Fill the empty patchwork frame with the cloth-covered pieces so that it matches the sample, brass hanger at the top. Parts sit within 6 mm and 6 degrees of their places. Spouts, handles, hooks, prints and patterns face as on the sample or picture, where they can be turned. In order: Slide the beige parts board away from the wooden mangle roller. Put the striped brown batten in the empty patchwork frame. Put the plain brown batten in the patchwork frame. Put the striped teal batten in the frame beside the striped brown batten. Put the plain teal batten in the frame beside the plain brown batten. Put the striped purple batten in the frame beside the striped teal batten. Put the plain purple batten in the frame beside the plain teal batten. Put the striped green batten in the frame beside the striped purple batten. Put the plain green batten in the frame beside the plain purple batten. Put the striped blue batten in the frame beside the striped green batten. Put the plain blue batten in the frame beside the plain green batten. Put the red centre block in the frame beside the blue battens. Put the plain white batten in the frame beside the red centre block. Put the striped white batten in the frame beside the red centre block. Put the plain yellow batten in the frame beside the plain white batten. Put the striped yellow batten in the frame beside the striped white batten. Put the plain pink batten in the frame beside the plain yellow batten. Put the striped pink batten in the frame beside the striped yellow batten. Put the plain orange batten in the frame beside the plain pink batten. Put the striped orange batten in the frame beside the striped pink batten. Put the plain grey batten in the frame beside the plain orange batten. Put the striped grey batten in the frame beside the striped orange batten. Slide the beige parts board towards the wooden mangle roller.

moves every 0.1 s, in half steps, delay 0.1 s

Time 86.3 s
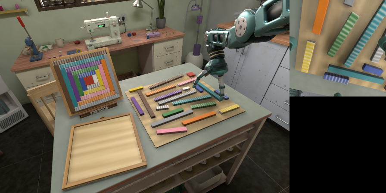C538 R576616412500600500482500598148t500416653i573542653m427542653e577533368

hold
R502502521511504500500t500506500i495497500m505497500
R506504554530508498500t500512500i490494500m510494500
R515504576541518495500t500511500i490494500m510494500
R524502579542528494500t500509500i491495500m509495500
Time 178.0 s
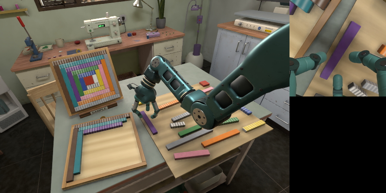C538 R494629385500600500592500540046t500469653i527516652m473516652e543583335

R500500500500500500500
hold
hold
R501520498
R503542499
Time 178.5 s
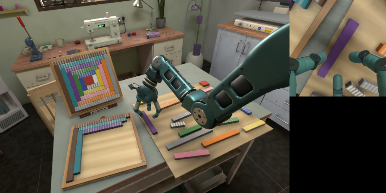C538 R495629385500600500591500541046t500469653i527516652m473516652e544583336

R503554499
R500548500
R500536500
R500522500
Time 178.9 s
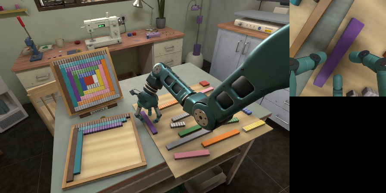C538 R496639385500600500591500541046t500469653i527516652m473516652e544583335

R500510500
hold
hold
Rt500503500i498499500m502499500
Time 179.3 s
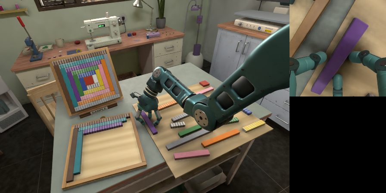C538 R496641385500600500591500541046t500469653i527516652m473516652e544583334

Rt500509500i493496500m507496500
Rt500504500i498499500m502499500
Rt500505498i494496498m506497498
Rt500505498i493496498m507496498
Ri493496498m507496498
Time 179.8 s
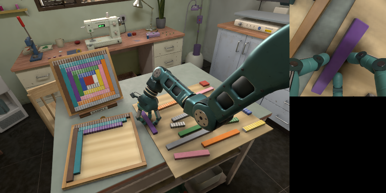C538 R496641385500600500591500541036t500475652i523513652m477513652e544583334

hold
Rm504498499
Rt500505498i497498499m503498499
Ri497498499
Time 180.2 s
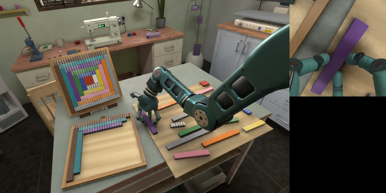C538 R496641385500600500591500541030t500475652i520512652m480512652e544583334

hold
R500496500
R500474500
R498452499
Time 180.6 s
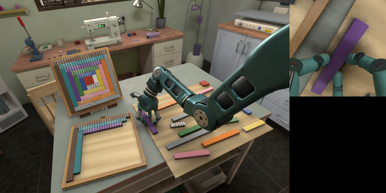C538 R496641385500600500591500541030t500476652i520512652m480512652e544583334

R486456492
R472474484i497497499m502497499
R452484472499502497500i497497499m502497499
R432484463i497497499m502497499
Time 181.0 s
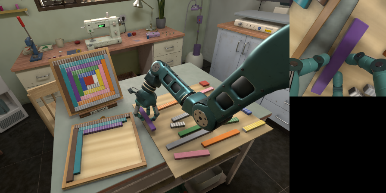C538 R492633383500600500591500541031t500476652i520512652m480512652e542583334

R414486452500502500500i497496498m502497498
R407490448499504502500i497496498m502497498
R403494444499506502500i498496498m502496498
R402494445i498496498m502496499
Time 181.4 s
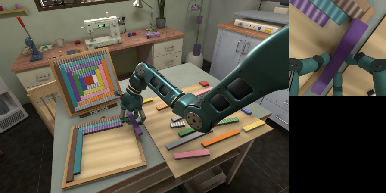C538 R475630373501600500592500538030t500476652i520511652m480512651e534581332

R403498444500506500500i498496499m502497500
R402498445502508501500i498496499m502497499
R402500445502510501500i498496499m502496499
R404500446499510502500t500505498i498496499m502496499
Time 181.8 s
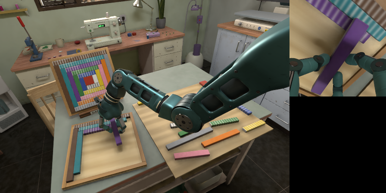C538 R457630363501600500594499535031t500476652i520512652m480512652e526579330

R411498450499510502500i498496499m502496499
R422498455501508503500i498496499m501496499
R439500465501506503500i498496499m502496499
R459500476499506502500i498496499m501496499
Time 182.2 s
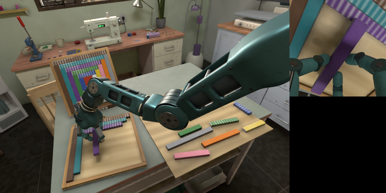C538 R439630353501600500596499528031t500476652i520512652m480512652e514572328

R479498488i498496499m501496499
Ri498496499m501496499
Ri498496499m501496499
Ri498496499m501496499
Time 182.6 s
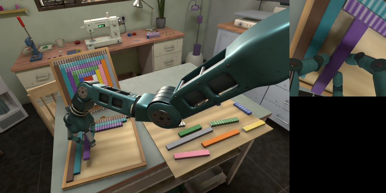C538 R433630349500600499597500526031t500476652i520512652m480512652e510570327

R500504500i499496499m501496499
R500520500502500501500i499496499m501496499
R500538500i499496499m501496499
R502544501i498496499m501496499
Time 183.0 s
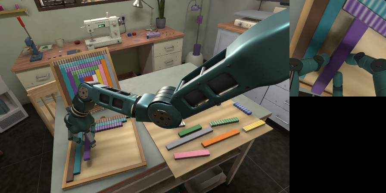C538 R433631349500600500597500526031t500476652i520512652m480512652e510570327

R499536502i498496499m501496499
R501524503i499496499m501496499
R500514500t500504499i499497499m501497499
R500506500t500501500i500499500m500499500
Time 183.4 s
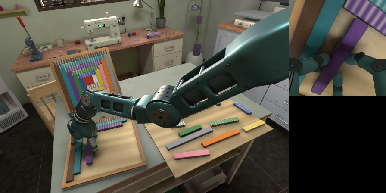C538 R433639350500600500597500526031t500476652i520512652m480512652e510569327

Rt500499500i501500500m499500500
Rt500499500i501501500m499501500
Rt500498500i502501500m498501500
Rt500498500i503502500m497502500
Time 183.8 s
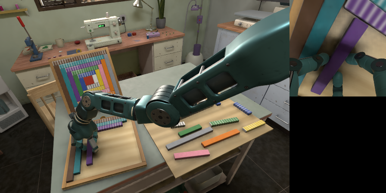C538 R433639350500600500597500526034t500473653i521512652m479512652e509569327

hold
Ri503501500
R502500501499500502500t500499500m498501501
R502494501496500514500t500499500
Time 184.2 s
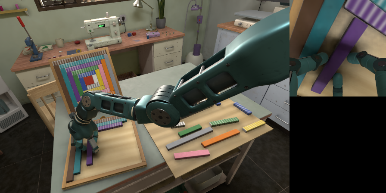C538 R433639350500600500597500526039t500472652i524514652m476514652e509569327

R502488501493500528500t500499500
R498488499493500533500t500499500i501501500
R492492498493500528500
R481496496495500516500
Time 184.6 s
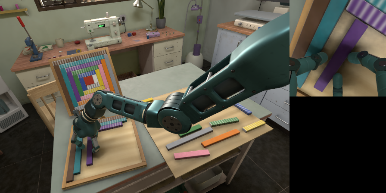C538 R432637349480598495595521525042t500471653i525515652m475514653e518576326

R475498495
R475498492
R481500493
hold
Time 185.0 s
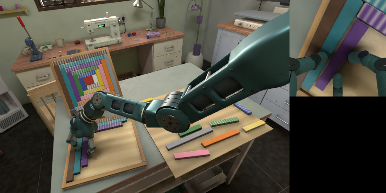C538 R428637348478597494594523525042t500471653i526515652m475514653e516574327

hold
R500498500
hold
R497498501t500498500i501501500m498501500
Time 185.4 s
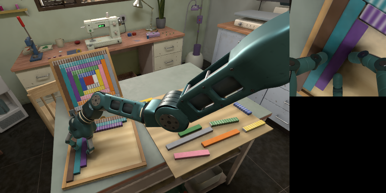C538 R427637348478597494594523525042t500471653i526515652m475515653e515573327

R497488501503500490500
R500478500505500480500
R513480501504500481500
R533488507503498490500
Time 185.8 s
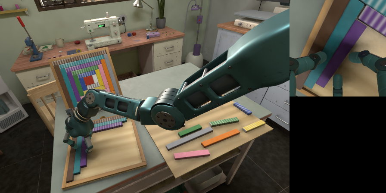C538 R427634348486599497596514525045t500469653i527515652m473516653e512571327

R560492512503498495500
R578486517502496497500
R597486520501496494500
R607486523501496494500
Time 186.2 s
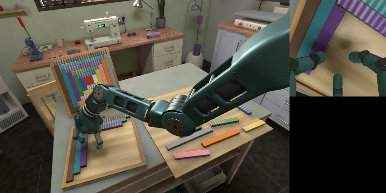C538 R440632351489599498596511528046t500469653i527515652m473516653e519577326

R610490522502498492500
R610492522500498493500
R610494525500500493500
R612496526501502494500
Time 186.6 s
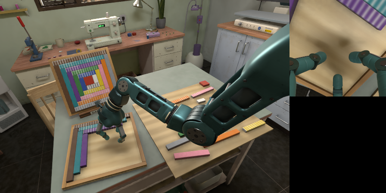C538 R466629356494600499596506529046t500469653i527516652m473516653e537585322

R611498523501504494500
R611498523500504496500
R611498523500506496500
R611498523500508496500
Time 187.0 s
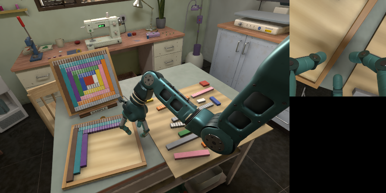C538 R488629361496600500597504526046t500469653i527516652m473516653e549589318

R610500525500512496500
R610500525500514496500
R610500525500516496500
R611500523499518497500
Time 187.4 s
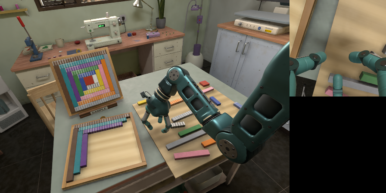C538 R511628366498600500599502517046t500469653i527516652m473516653e558591312

R611500523499522497500
R610502525501524498500
R612502526502524497500
R612500526499526497500
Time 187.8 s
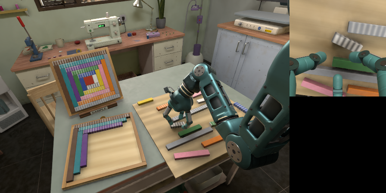C538 R531629370499600500600501503046t500469653i527516652m473516653e561591309

R612500526499528497500
R612500526501528498500
R612502526501528498500
R610500525499526497500
